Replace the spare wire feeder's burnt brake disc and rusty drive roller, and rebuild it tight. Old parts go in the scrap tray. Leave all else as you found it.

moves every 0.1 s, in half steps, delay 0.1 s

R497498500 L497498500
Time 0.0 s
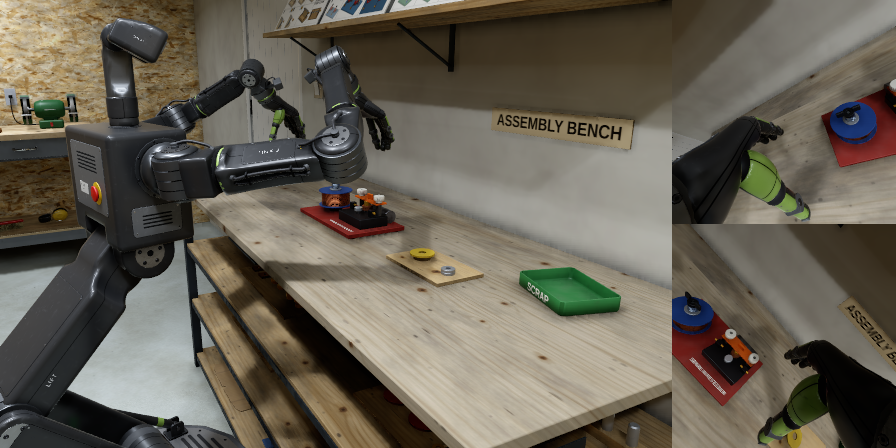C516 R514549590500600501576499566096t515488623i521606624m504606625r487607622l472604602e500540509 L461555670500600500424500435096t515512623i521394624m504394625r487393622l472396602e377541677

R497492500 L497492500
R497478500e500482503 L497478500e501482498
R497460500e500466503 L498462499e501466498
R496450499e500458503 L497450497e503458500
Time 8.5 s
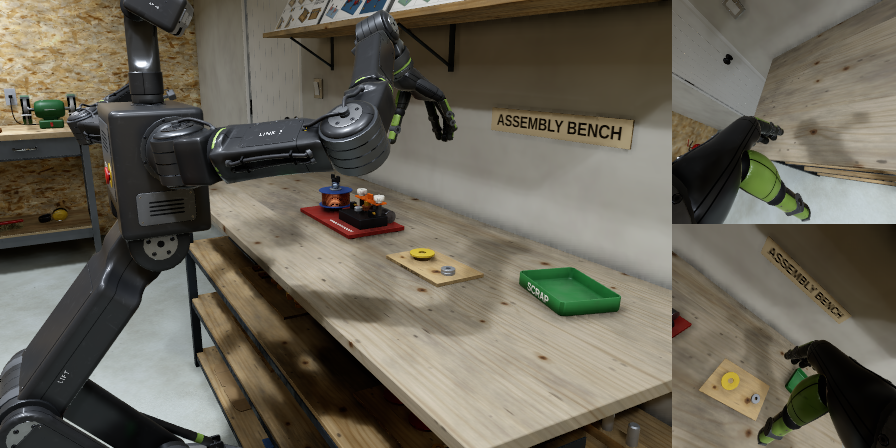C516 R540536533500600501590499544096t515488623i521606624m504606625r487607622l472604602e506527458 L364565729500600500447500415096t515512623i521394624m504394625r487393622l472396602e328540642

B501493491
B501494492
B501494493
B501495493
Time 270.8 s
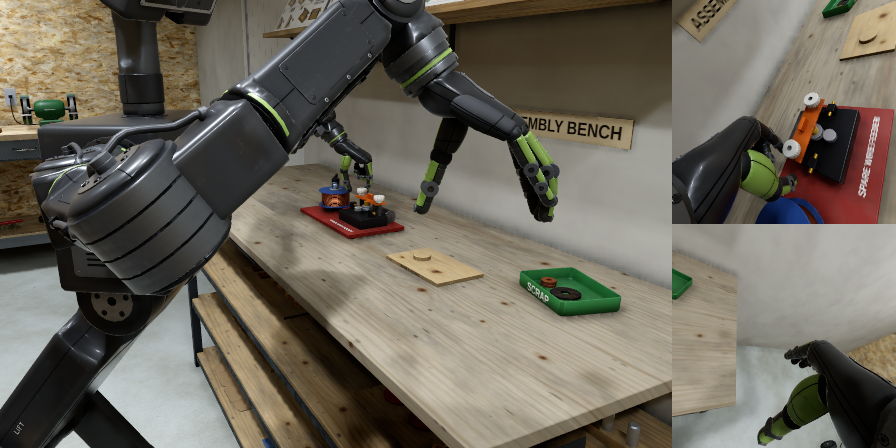C516 R537535392501600500599499487096t515488623i521606624m504606625r487607622l472604602e466527347 L513585636501600500403501524021t514476624i513423626m506456575r490460566l479461559e429530600

L504496459t501501500i502510499
L551496475i501508499
L555500500i500501500
L527502524
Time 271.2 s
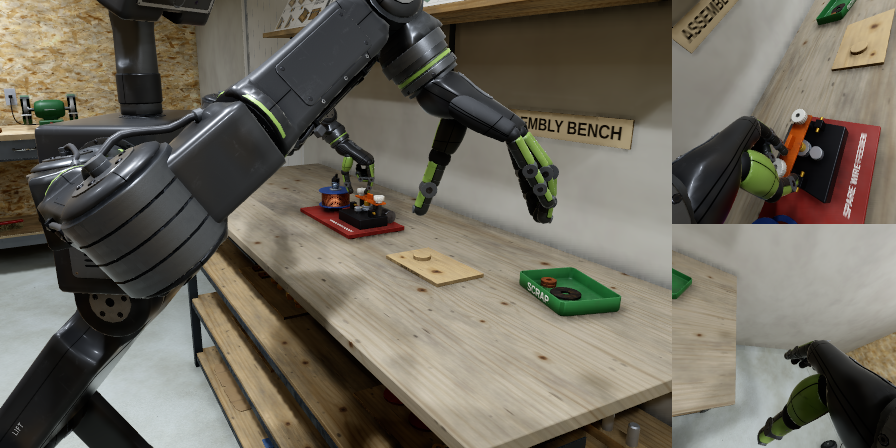C516 R536535391501600500599499487096t515488623i521606624m504606625r487607622l472604602e466527347 L517584629500600500403500524014t515477624i516438624m506457574r490460566l479461559e432531601

L513500540i499495501
L516496549t494497500
L493498542t491492499
L449500525t494490499
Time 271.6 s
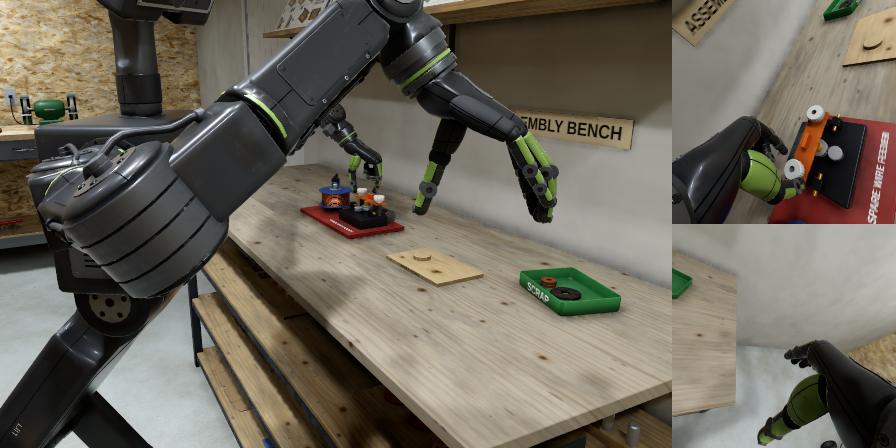C516 R536535391501600500599499487096t515488623i521606624m504606625r487607622l472604602e466527347 L520584637500600499403500524023t516481625i515430626m506456575r490460566l479461559e438533601

L442498500t499497500
L472494468t501500500
L490496451t502502500
L482498445i502506499
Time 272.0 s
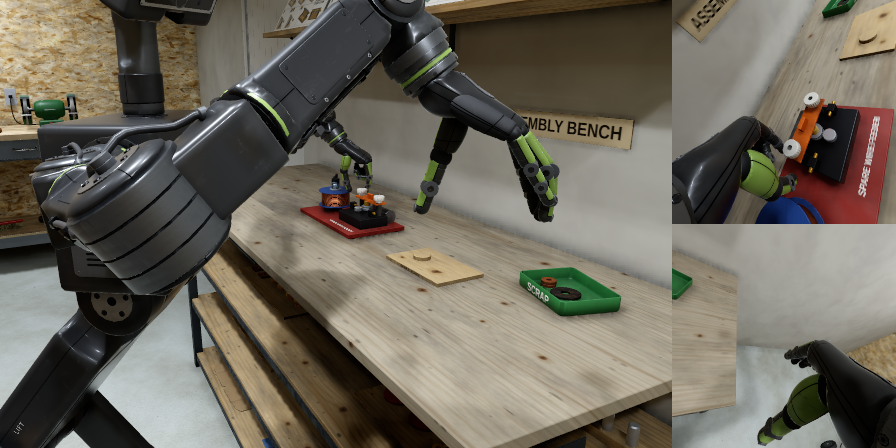C516 R537535392501600500599499487096t515488623i521606624m504606625r487607622l472604602e466527347 L513585636501600500403501524021t514476624i513422626m506456575r490460566l479461559e429530600

L504496459i502510499
L551496475i501508499
L548500502i500502500
L508502528i500494501
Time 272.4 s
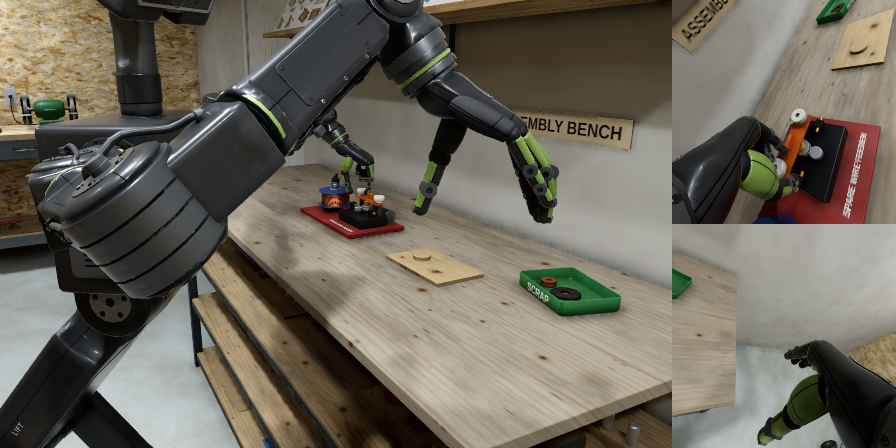C516 R536535391501600500599499487096t515488623i521606624m504606625r487607622l472604602e466527347 L517584629500600500403500524014t515477624i516439624m506457574r490460566l479461559e431530600

L484498531i499494501
L486494517
Lt499499500
hold
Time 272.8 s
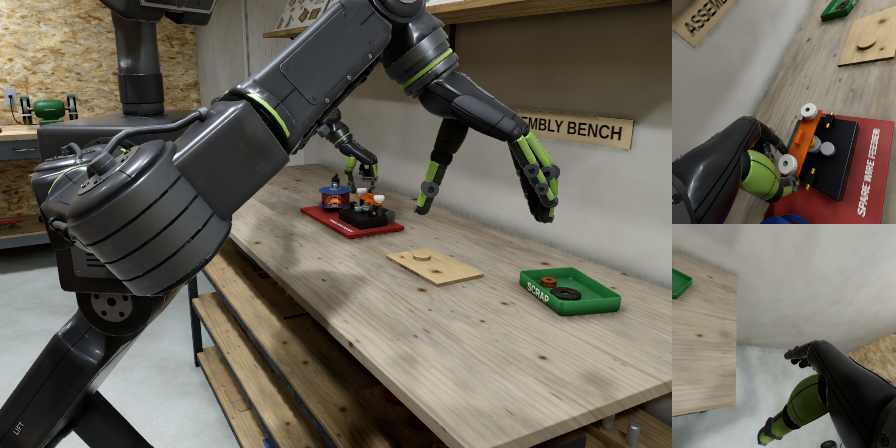C516 R537536392501600500599499487096t515488623i521606624m504606625r487607622l472604602e466527347 L516585634500600499403500524019t515477624i515430626m506456575r490460566l479461559e432531601

hold
L492498501500494500500
L477498502500486500500
L472498486500480500500
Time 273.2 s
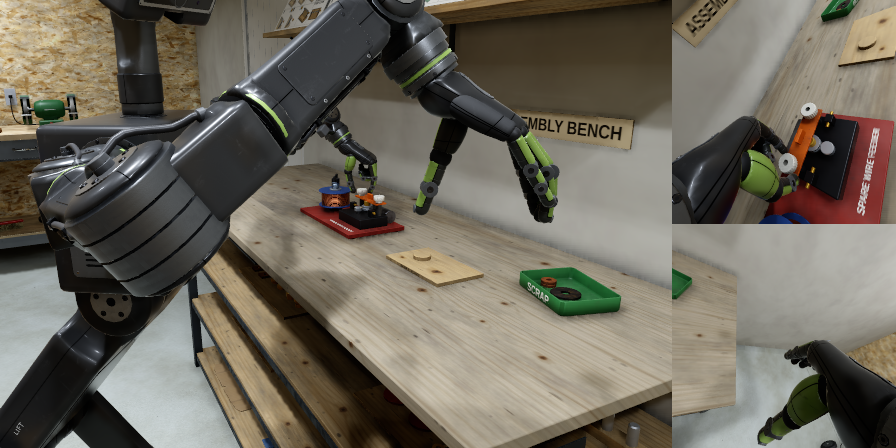C516 R537536392501600500599499487096t515488623i521606624m504606625r487607622l472604602e466527347 L515585634500600500403500523019t515477624i515430626m506456575r490460566l479461559e431530600

L475498465502480501500i500503499
L509498465502480501500i501507499
L556496485500480500500i501507499
L556498509498482499500i500502500
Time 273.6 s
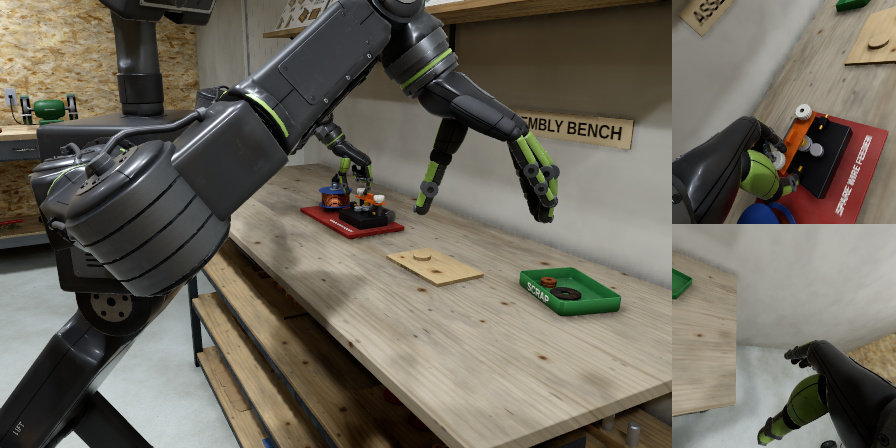C516 R536535391501600500599499487096t515488623i521606624m504606625r487607622l472604602e466527347 L515585629500600500400500506019t515477624i515429625m506457574r490460566l479461559e427526600

L518500531500480500500
L496498547501480498500i500499500
L494498556503480500500
L473498540503480500500t489493499
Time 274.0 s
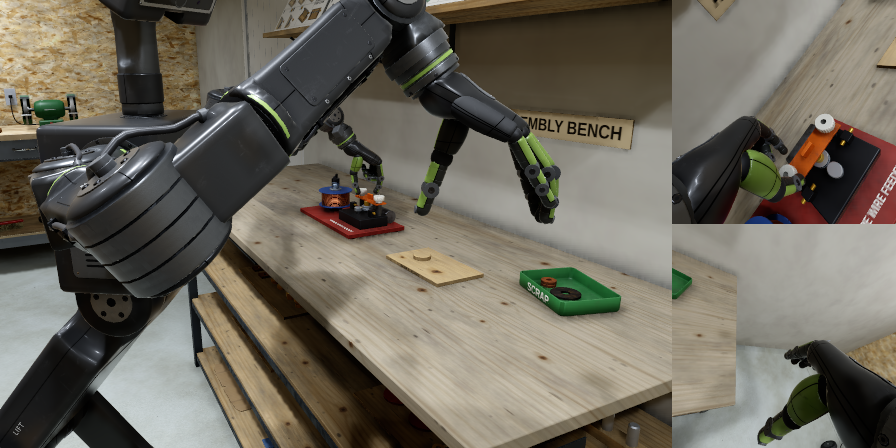C516 R537536391501600500599499487096t515488623i521606624m504606625r487607622l472604602e466527347 L519585636500600499400500492026t523484625i515430625m506457574r490460566l479461559e431527600

L442500505501482498500t492490498
L447498475500482500500t498497499
L486494458500480500500t502500500
L512494450500480500500
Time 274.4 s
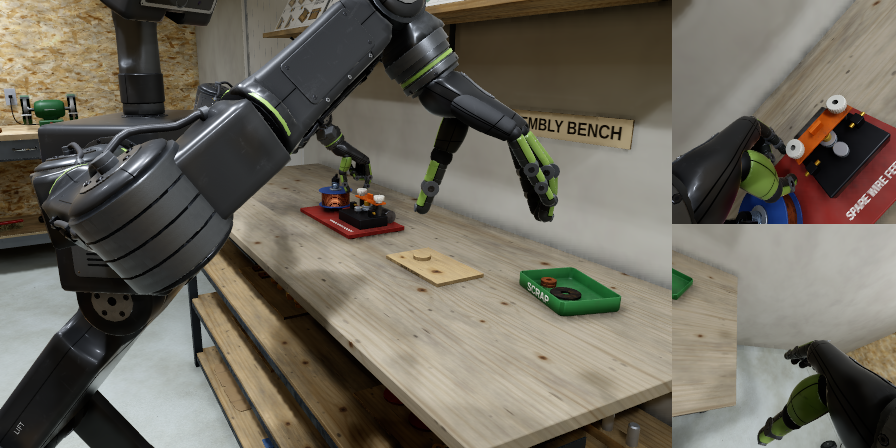C516 R537535392501600500599499487096t515488623i521606624m504606625r487607622l472604602e466527347 L511585637500600500403500477019t513475624i514427625m506457574r490460566l479461559e422520598

L516496439500482500500t502501501i502505500
L532496464500482500500i502511499
L557496507500482500500i501511499
L545500534500482500500i500503500
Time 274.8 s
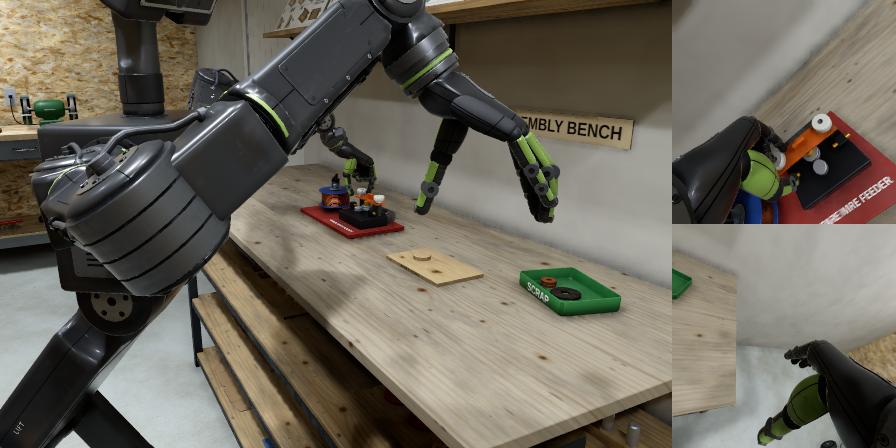C516 R537536391501600500599499487096t515488623i521606624m504606625r487607622l472604602e466527347 L517584629500600500407500463019t515477625i515430625m506457574r490460566l479461559e427516597

L503502540500480500500i500499500
L476496543500480500500
L469496550501480498500t494498499
L456498526503480500500t489495498
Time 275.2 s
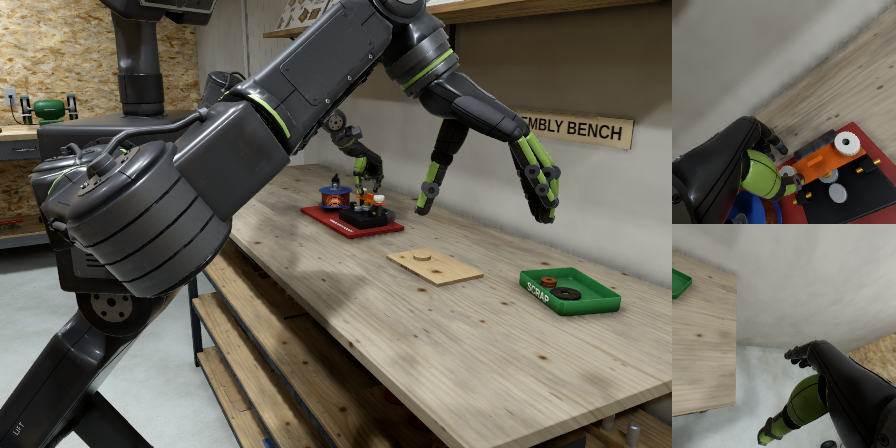C516 R537536391501600500599499487096t515488623i521606624m504606625r487607622l472604602e466527347 L519585636500600499414499450026t524484625i515430625m506457574r490460566l479461559e429517598

L439498484503482500500t489488498e466440475
L468500464500482500500t497495499
L520496475500480500500t501499500
L540496487500486500500t502501501
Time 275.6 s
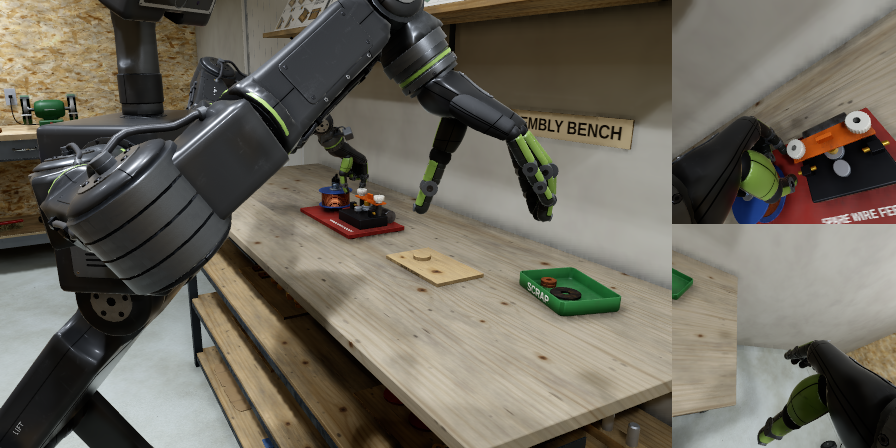C516 R536535392501600500599499488096t515488623i521606624m504606625r487607622l472604602e466527347 L511585635500600500422500437017t513475624i515430625m506457574r490460566l479461559e427508594

hold
hold
hold
hold
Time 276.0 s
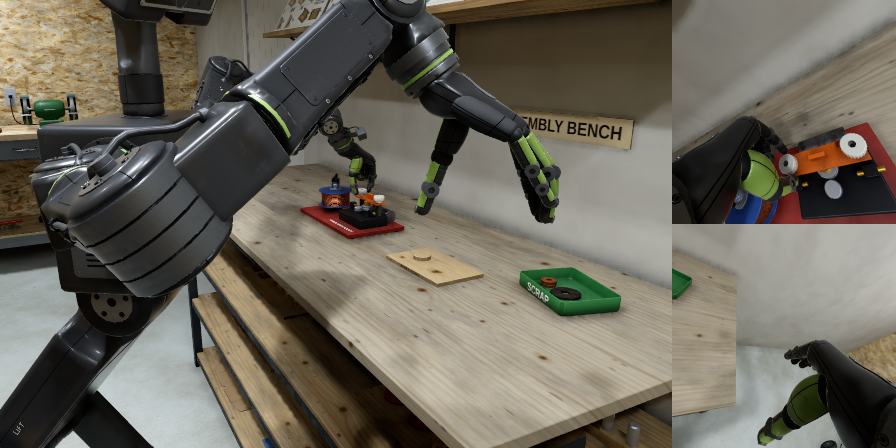C516 R537536392501600500599499487096t515488623i521606624m504606625r487607622l472604602e466527347 L516585634500600500425500434018t514476625i515430625m506457574r490460566l479461559e430508595

hold
L498498496500480500500t501494500i500504500
L500500494500464500500
L500498494501474498500t501494500
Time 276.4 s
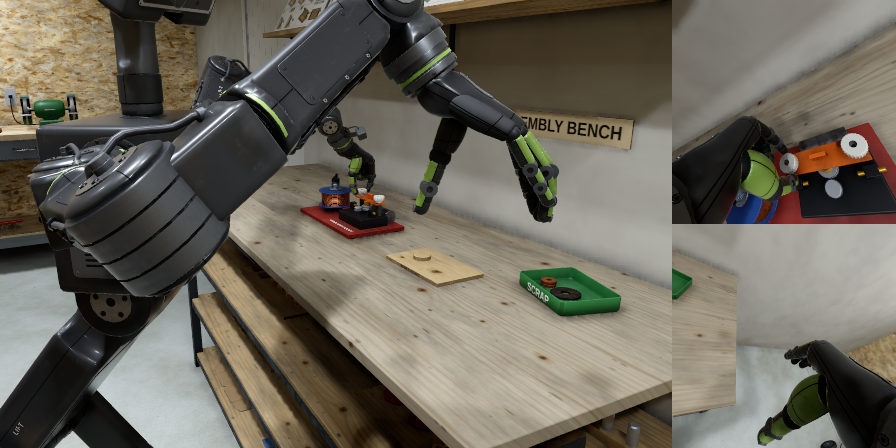C516 R537535392501600500599499487096t515488623i521606624m504606625r487607622l472604602e466527347 L516585634500600500431500427015t515473625i515431625m506457574r490460566l479461559e432507594

L500498497501490498500t500499500i499500500
L498498499500498500500t502486495i502514496m500500498r500500499l500500499
Lt503472489i504527490m500500497r500500497l500500498
Lt505463482i506536483m500500497l501500497
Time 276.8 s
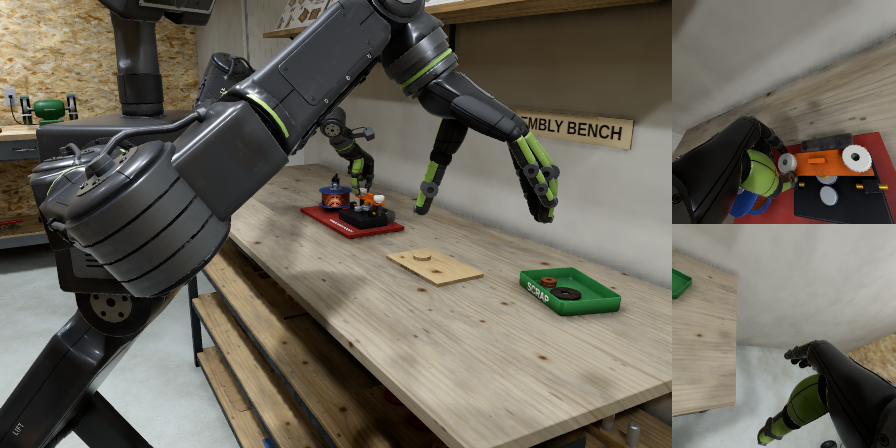C516 R537536392501600500599499487096t515488623i521606624m504606625r487607622l472604602e466527347 L516585634500600500437500422011t515471624i516433625m506457573r490460565l479461559e432507594

Lt505464483m500500497r500500497
Lt505464483m500500497r500500497l501499497
Lt504467486i505532486m500500497r500500497
Lt502475491i503525491m500500497r500500497l500500498
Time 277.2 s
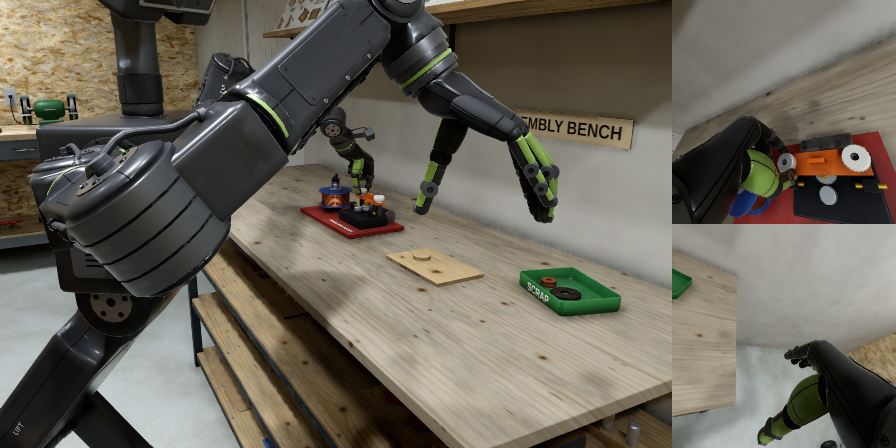C516 R537536392501600500599499487096t515488623i521606624m504606625r487607622l472604602e466527347 L516586634500600500437500422009t516469624i516434625m506456569r490460561l480460555e432507594

L497496500t501483495i502517495m500500497r500500497l500500498
L497496500500504500500t501484495i503516495m500500497l500500498
L497498500500522500500m500500497r500499498l500499498
L497498497500540500500i502516495m500500497
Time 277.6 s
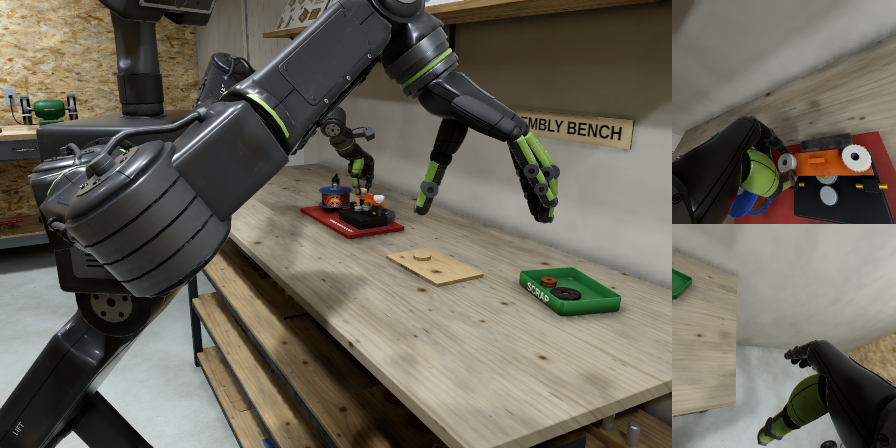C516 R537536392501600500599499487096t515488623i521606624m504606625r487607622l472604602e466527347 L516585634500600500435500424011t515471624i516434625m506456565r491460558l479460552e431507595

L497498497500550500500
L498498499500552500500t500482495i502517495m500499499r499499499l500499499
L498498499500552500500
L497498497500552500500
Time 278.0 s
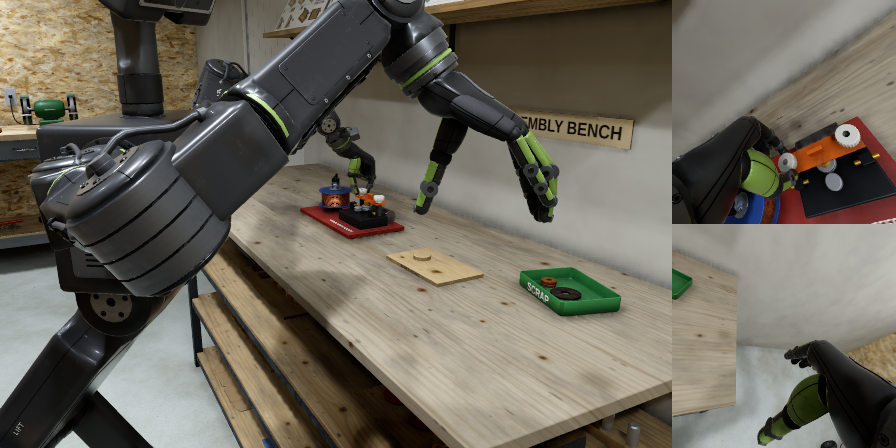C516 R537536392501600500599499487096t515488623i521606624m504606625r487607622l472604602e466527347 L516585634500600500415500448011t517470624i515434625m507456563r490459557l479459551e428511596

L497498497500554500500t499480493i503519494r500498499
L500500497502554501500
L500498497502554501500t499480493i504522493
L500498494500552500500t499476491i505525491
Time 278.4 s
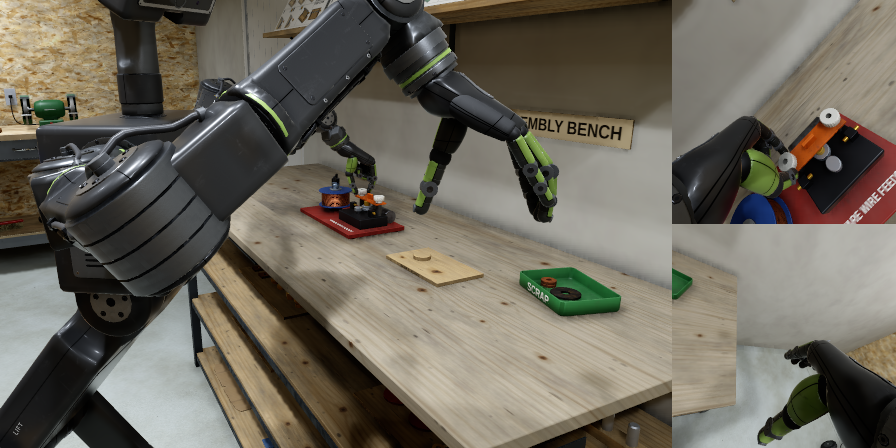C516 R537535392501600500599499487096t515488623i521606624m504606625r487607622l472604602e466527347 L515585634500600500401500489010t518469624i515433625m507455563r490457556l478459551e426524599

L500498494500552500500t498473488i505529488
L501498496500552500500t499469486i505532486
L500496500501538498500t501466484i502532484
L502496504501524498500t502465483
